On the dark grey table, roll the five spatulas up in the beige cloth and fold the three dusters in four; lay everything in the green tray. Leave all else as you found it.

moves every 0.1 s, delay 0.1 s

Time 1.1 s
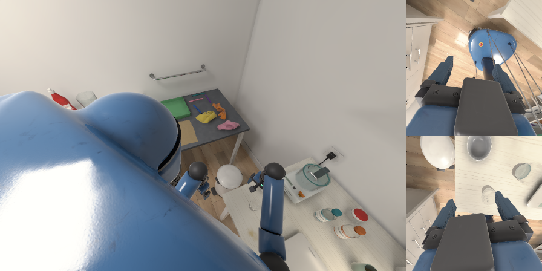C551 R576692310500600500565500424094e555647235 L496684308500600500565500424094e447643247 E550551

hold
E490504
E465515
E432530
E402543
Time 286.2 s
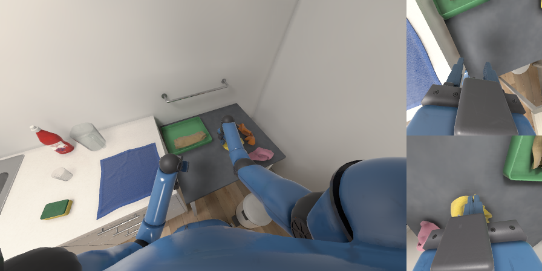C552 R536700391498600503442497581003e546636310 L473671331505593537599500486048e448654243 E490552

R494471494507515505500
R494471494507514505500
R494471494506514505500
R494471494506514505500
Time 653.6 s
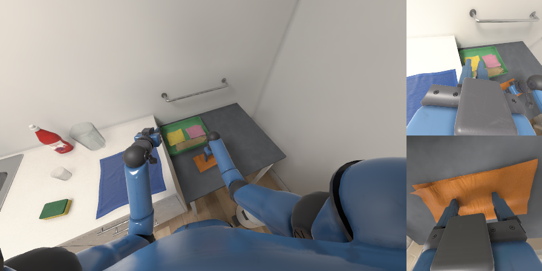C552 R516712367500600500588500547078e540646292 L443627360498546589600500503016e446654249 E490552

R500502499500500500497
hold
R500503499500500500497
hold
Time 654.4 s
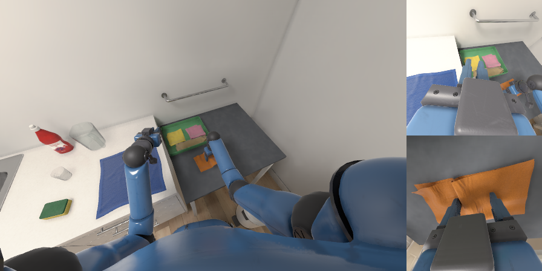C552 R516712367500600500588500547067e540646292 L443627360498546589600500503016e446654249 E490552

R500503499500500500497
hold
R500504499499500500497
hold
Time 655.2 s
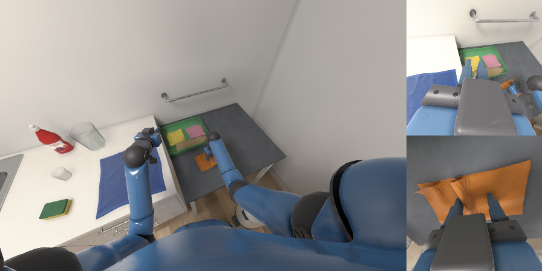C552 R516712367500600500588500547055e540646291 L443627360498546589600500503016e446654249 E490552

R501503499500500500497
hold
R500504499499500500497
hold
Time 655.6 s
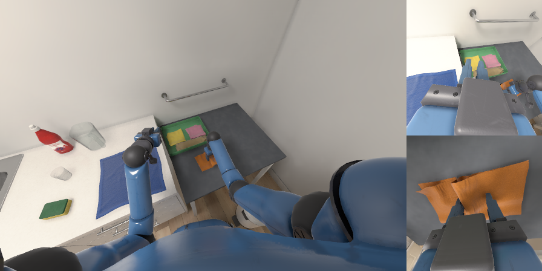C552 R516712367500600500588500547050e540646291 L443627360498546589600500503016e446654249 E490552

R501504499500500500497
R501503499
R500503499500500500497
R500504499
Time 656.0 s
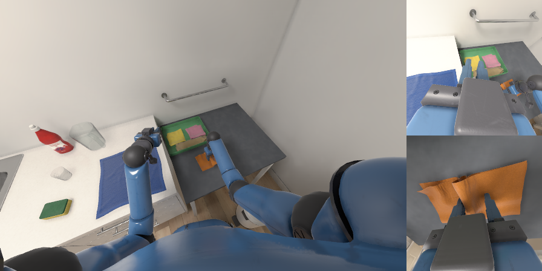C552 R516712368500600500588500547044e540646292 L443627360498546589600500503016e446654249 E490552

R500504499499500500497
hold
R501503499500500500497
hold
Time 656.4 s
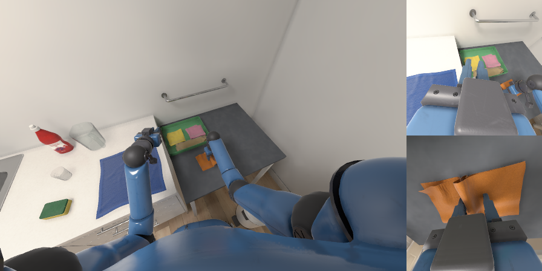C552 R516712368500600500588500547038e540646292 L443627360498546589600500503016e446654249 E490552

R500503499499500500497
hold
R501504499500500500497
hold
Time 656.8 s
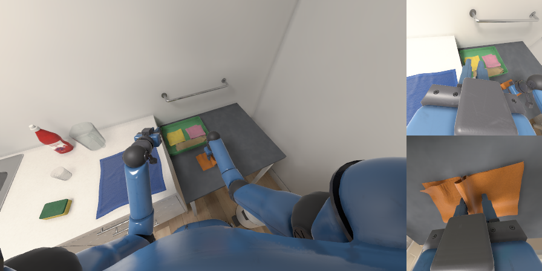C552 R516712368500600500588500547032e540646292 L443627360498546589600500503016e446654249 E490552

R500504498500500500497
hold
R501504499499500500497
hold
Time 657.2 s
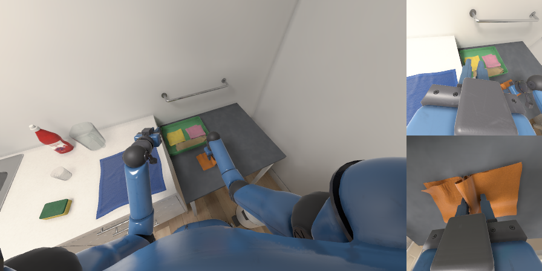C552 R516712368500600501588500547027e540646291 L443627360498546589600500503016e446654249 E490552

R501504499500500500497
hold
R501503499499500500497
hold
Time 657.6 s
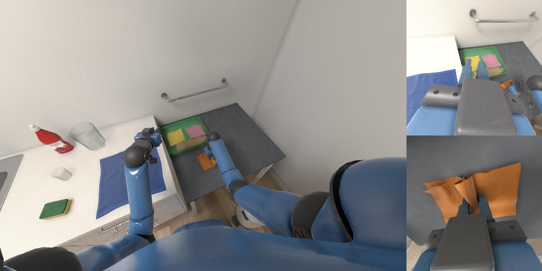C552 R516712368500600501588500547022e540646292 L443627360498546589600500503016e446654249 E490552

R500504499500500500497
hold
R501503498500500500497
hold
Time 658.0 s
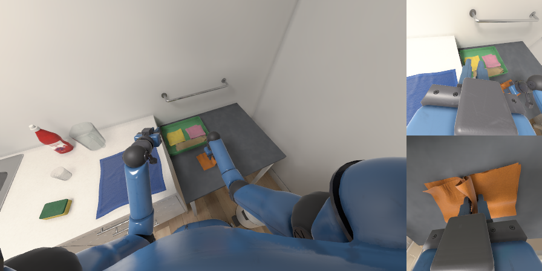C552 R516712368500600501588500547017e540646292 L443627360498546589600500503016e446654249 E490552

R501503499499500500497
R500504499
R501504499500500500497
hold
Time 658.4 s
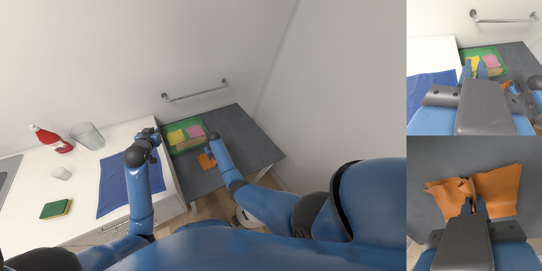C552 R516712367499600500588500547012e540646292 L443627360498546589600500503016e446654249 E490552

R501503499
hold
R501504499
hold
hold
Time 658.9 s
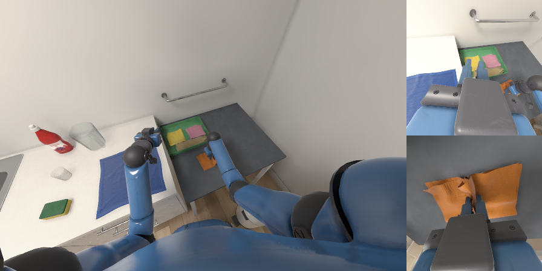C552 R516712367499600501588500547012e540646291 L443627360498546589600500503016e446654249 E490552

hold
R501503499
hold
hold
R501504499
hold
hold
R501503499
hold
R501504499
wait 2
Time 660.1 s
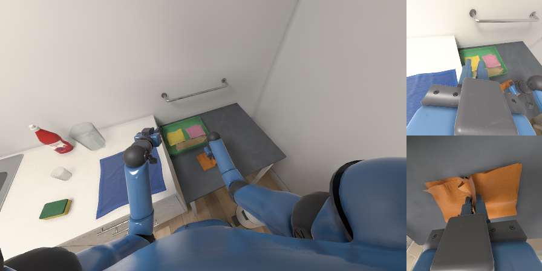C552 R516712367499600501588500547012e540646291 L443627360498546589600500503016e446654249 E490552

R501503499
hold
hold
R501504499
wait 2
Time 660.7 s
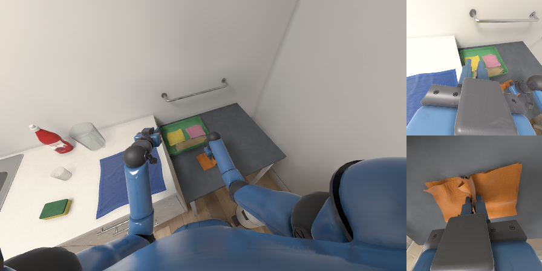C552 R516712367499600501588500547012e540646291 L443627360498546589600500503016e446654249 E490552

R501503499
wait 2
R501504499
hold
R501503499
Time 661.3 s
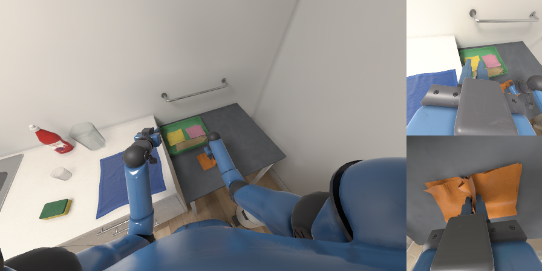C552 R516712367499600501588500547012e540646291 L443627360498546589600500503016e446654249 E490552

hold
hold
R501504499
hold
hold
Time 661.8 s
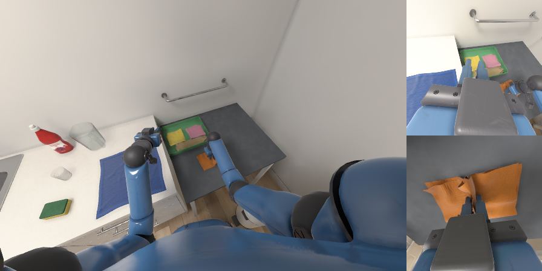C552 R516712367499600501588500547012e540646291 L443627360498546589600500503016e446654249 E490552

R501503499
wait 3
R501504499499500500496
hold
hold
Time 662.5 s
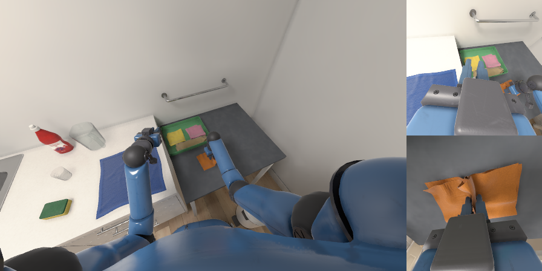C552 R516712367499600500588501547012e540646292 L443627360498546589600500503016e446654249 E490552

hold
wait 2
R501503499500500500497
hold
hold
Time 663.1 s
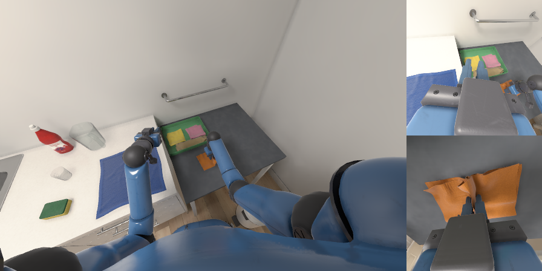C552 R516712367499600500588501547010e540646292 L443627360498546589600500503016e446654249 E490552

hold
R501501499
R501498499
R500494499499500500497
R500491499
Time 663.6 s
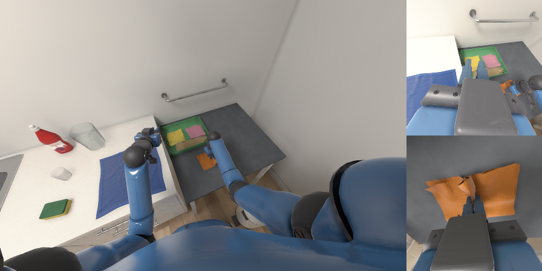C552 R516710367499600500588501547007e540646291 L443627360498546589600500503016e446654249 E490552

R500488500
R500487500500500499497
R500486499
R500486500
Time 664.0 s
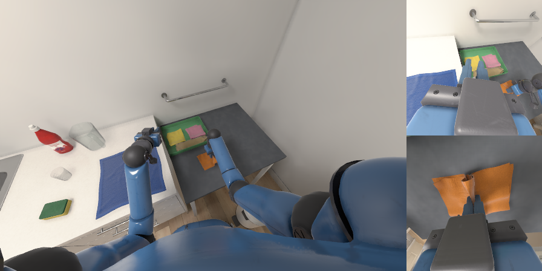C552 R516705367500600500588500547006e540646291 L443627360498546589600500503016e446654249 E490552

R500487500
R500488500
R500490500
R500492500
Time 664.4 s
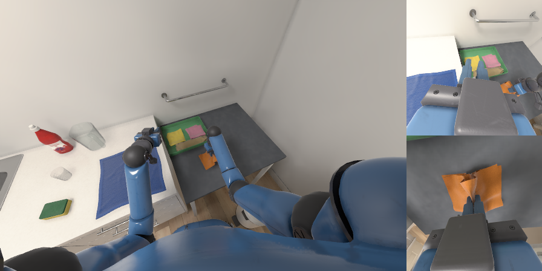C552 R516700367500600500588500547006e540646291 L443627360498546589600500503016e446654249 E490552

hold
hold
hold
hold
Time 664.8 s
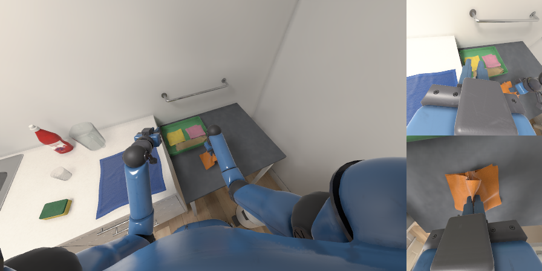C552 R516698367500600500588500547006e540646291 L443627360498546589600500503016e446654249 E490552

hold
hold
hold
hold
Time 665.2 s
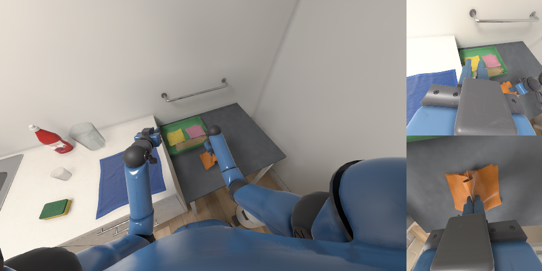C552 R516698367500600500588500547006e540646291 L443627360498546589600500503016e446654249 E490552

hold
hold
hold
hold
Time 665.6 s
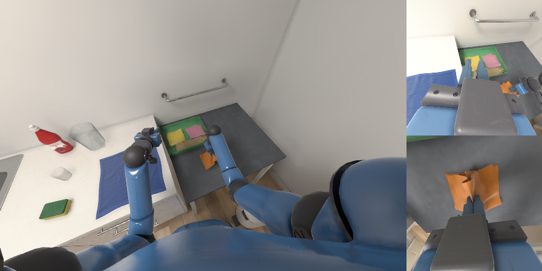C552 R516698367500600500588500547006e540646291 L443627360498546589600500503016e446654249 E490552

hold
hold
hold
hold
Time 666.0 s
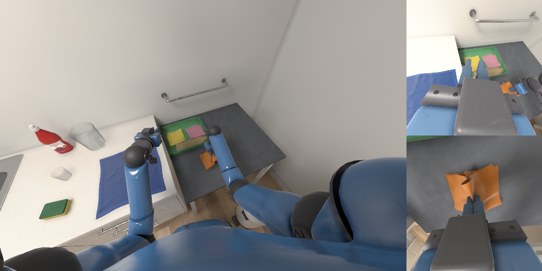C552 R516698367500600500588500547006e540646291 L443627360498546589600500503016e446654249 E490552

hold
hold
hold
R500499500501500500505
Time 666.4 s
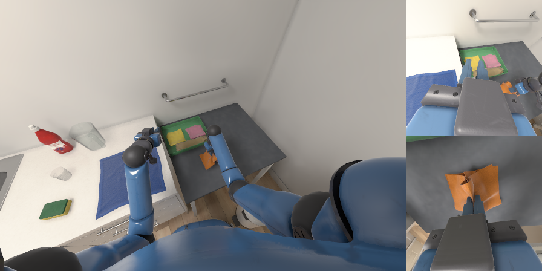C552 R516698367500600500588500547006e540646291 L443627360498546589600500503016e446654249 E490552

hold
hold
R500500500
hold
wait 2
